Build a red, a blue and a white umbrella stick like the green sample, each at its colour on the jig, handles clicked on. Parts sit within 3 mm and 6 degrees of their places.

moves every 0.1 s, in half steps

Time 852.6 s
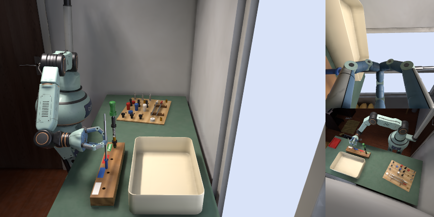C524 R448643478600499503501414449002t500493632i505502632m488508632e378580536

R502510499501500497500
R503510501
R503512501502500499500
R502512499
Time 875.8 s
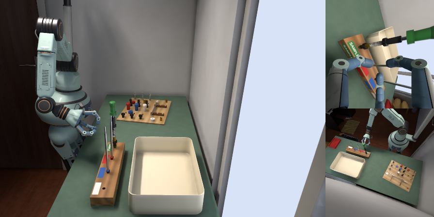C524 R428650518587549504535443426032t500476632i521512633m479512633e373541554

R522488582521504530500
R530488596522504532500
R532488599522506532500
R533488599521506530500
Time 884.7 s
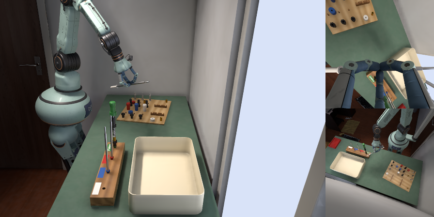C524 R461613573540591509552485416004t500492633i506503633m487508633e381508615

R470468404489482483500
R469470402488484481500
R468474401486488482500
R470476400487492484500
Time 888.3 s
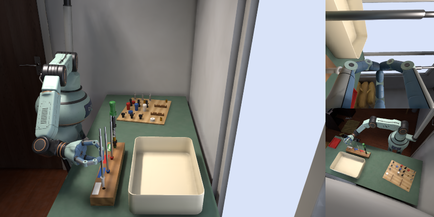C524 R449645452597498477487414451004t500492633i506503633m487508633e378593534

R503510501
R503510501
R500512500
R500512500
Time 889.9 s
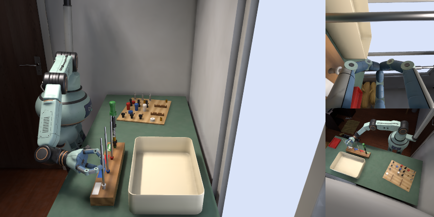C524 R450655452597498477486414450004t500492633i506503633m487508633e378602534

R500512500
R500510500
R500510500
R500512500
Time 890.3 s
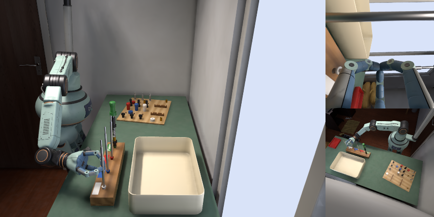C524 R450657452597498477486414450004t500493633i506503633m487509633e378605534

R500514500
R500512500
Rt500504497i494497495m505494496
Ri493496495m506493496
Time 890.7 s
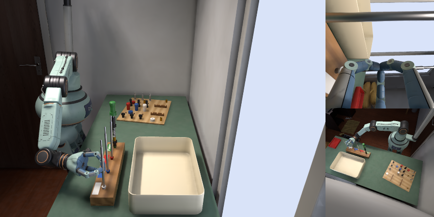C524 R450658452597498477486414451004t500493633i506503633m488510633e378606534

Rt500505496i492496494m507493495
Rt500504497i493496495m506493496
Rt500493507i503502505m497499506
Rt500470517i527516517m475512517
Rt500439516i553531516m456523517
Rt500437508i554532510m452527509
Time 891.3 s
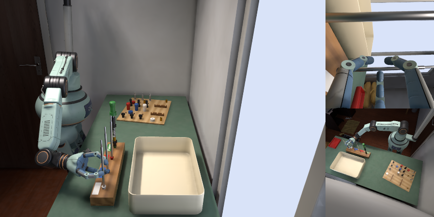C524 R450659452597498477486414450055t500464649i528516649m468519649e378606534

Rt500458499i539523499m465520499
Rt500479495i522513494m479512495
Rt500491497m489506497
Rt500494498m494503498
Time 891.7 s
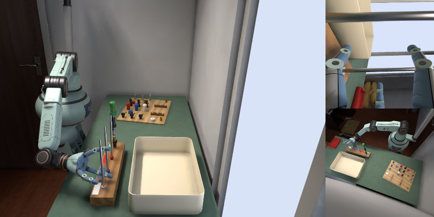C524 R450659452597498477486414450142t500420647i569540648m431540647e378606534

hold
hold
hold
Rt500501500
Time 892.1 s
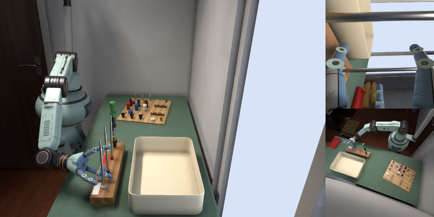C524 R450659452597498477486414450142t500417646i571541646m429541647e378606534

hold
R496500501t500509500i493496500m507496500
R481496506t500513500i489494500m510494500
R463488511t500512500i490494500m510494500
R443480519498500501500t500509500i490494500m509495500
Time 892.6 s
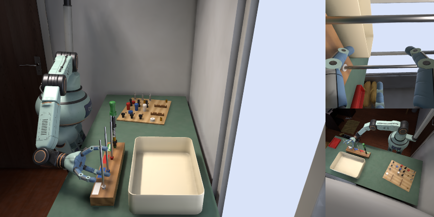C524 R445658453597498476486414450126t500429647i561535647m438536647e376603534

R437470530496500506500t500506500i490494500m509494500
R446456548493498514500t500505500i490494500m509494500
R460444566489496520500t500505500i490494500m509495500
R469438577484496526500t500507500i490494500m510495500
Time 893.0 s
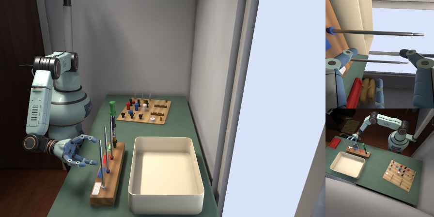C524 R435650461597503476492411454107t500436647i551529647m447530647e371580535

R473436582483494528500t500508500i490494500m510495500
R475434583484492530500t500508500i490494500m510494500
R478434584484490530500t500508500i490494500m510494500
R481436587486490529500t500508500i489494500m510494500
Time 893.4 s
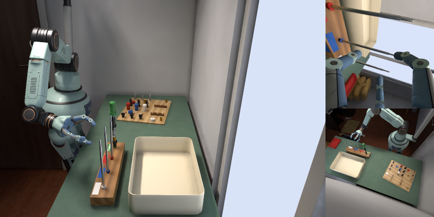C524 R428635481595523477515407467080t500446647i538522647m460523647e369551546

R487440590489488530500t500508500i489494500m511494500
R493444594491488532500t500511500i489494500m511494500
R496448597492486533500t500512500i494497500m511494500
R503454598495486535500t500512500i495497500m505497500
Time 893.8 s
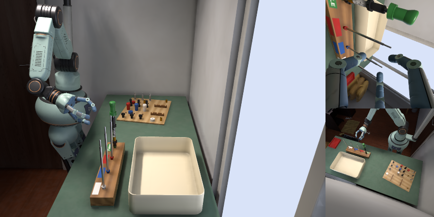C524 R425623502589543482538411477054t500458647i526515647m472516647e370528566

R509458598498486533500t500513500i497498500m505497500
R513462601498484533500t500507499i498499499m502498499
R514468600500484532500t500506498i490494496m511494496
R518472603501484534500t500503499i498499499m502499499
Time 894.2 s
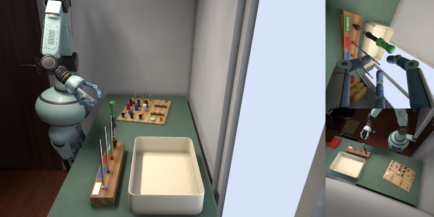C524 R427617521579560488558420482041t500469646i524514646m477513647e372513590

R520480604499482535500t500509498i490494496m510494496
R522490603498482533500t500516495i484491492m516490492
R526500602498482533500t500499501i503502502m497502502
R527512599498482533500t500495503i509505504m491506504
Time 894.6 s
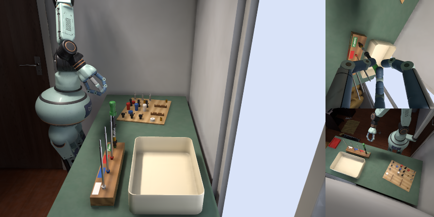C524 R431614548560580497580440493012t500481643i510506641m490505641e372507612

R528524596497482531500
R529534594497482529500m493504502
R530542591497482529500
R531548587494484528500
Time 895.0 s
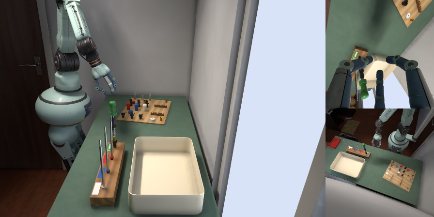C524 R437622569540592501592460506037t500473647i522513646m478513647e372506620

R531554582495484526500
R529558583496484523500
R530560585496484523500
R529560583498486522500
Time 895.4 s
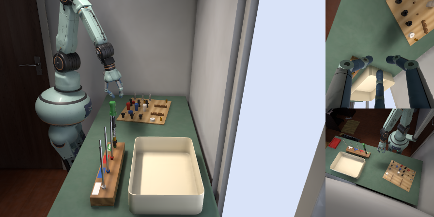C524 R443635588521598500596479519037t500473647i523513646m477513647e381508618

R528562581499488520500
R526562580500488515500
R524564581502488514500
R522568582501490513500
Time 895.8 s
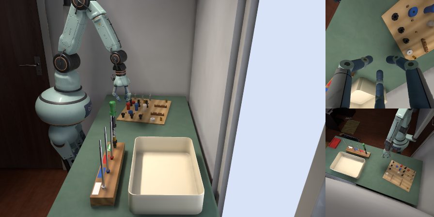C524 R448649606507600500596493528037t500473647i523513646m477513647e398514618

R523570579500492511500
R521570578501492508500
R517568573501492504500
R514564568503494501500
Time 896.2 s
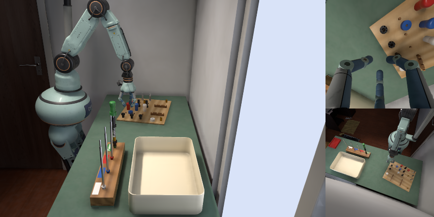C524 R452665623501600499594500534037t500473647i523513646m477513647e415523624

R512556558503496501500
R510542541
R507528527
R503512514
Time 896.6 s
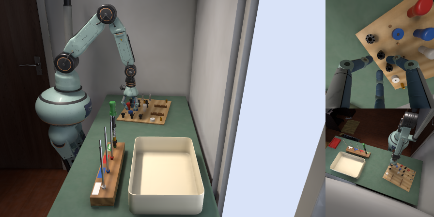C524 R454674632500600500593500536037t500473647i523513646m477513647e424530630

hold
hold
R499500498500498500500
hold
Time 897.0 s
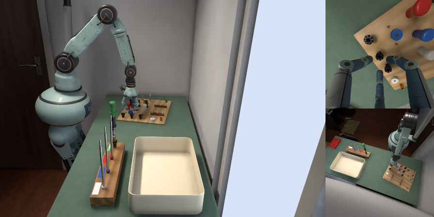C524 R454675633500600500593500537037t500473647i523513646m477513647e424531630

hold
R500514500
R499528498
R500536500
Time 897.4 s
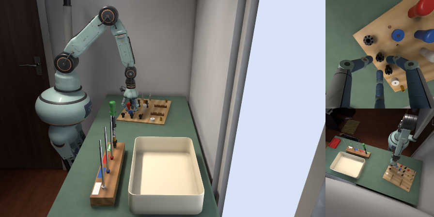C524 R454678633500600500593500537037t500473647i523513646m477513647e426533630

R500540500
R500538500
R500532500
R500516500
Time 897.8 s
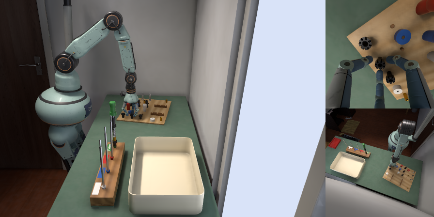C524 R454686633500600500593500537037t500473647i523513646m477513647e432539631

R500504500
hold
hold
Rt500506499i496498500m504497500
hold
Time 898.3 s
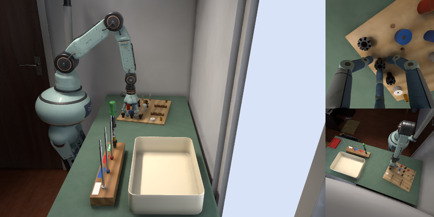C524 R454686633500600500593500537033t500476647i521512646m479512647e432540631

Rt500506500i496498500m505497500
Rt500505500i496498500m505497500
Rt500504500i496498500m505498500
Rt500505500i496498500m505497500
Rt500501500i499499500m502499500
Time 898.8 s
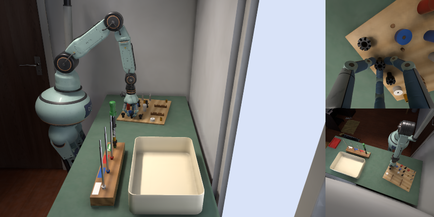C524 R454686633500600500593500537023t500481647i517510647m483510647e432540631

Rt500504498i495497497m505497497
Rt500505497i493496496m508495495
hold
Rm507496497
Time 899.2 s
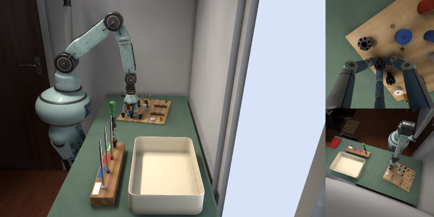C524 R454686633500600500593500537021t500482646i517509646m484509646e432540631

hold
hold
R500482500
R499462498
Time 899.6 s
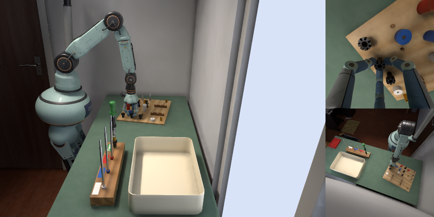C524 R454686633500600500593500537021t500482646i516509646m484509647e431538631

R500438496
R503420490
R507408474
R510408455
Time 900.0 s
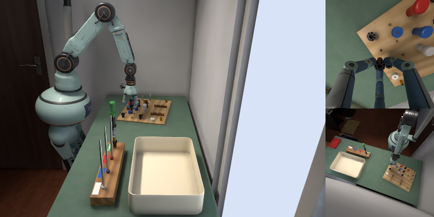C524 R455668630500600500593499537021t500482646i516509646m484509647e419526628

R516414438
R518420426
R519426423
R520426421
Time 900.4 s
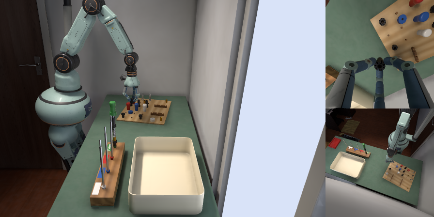C524 R459650615501600501593499537021t500482646i516509646m484509647e407518621

R520426421
R520426421
R519430419
R518432415
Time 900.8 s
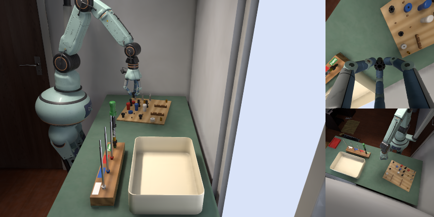C524 R463634598500600501593499537021t500482646i516509646m484509647e400515616

R515436410498502501500
R514442406
R510450403
R510456401
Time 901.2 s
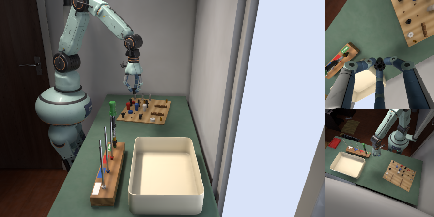C524 R466622580500600501593499536021t500482646i516509646m484509647e398515610

R505462399
R499468397
R492474395
R488482395
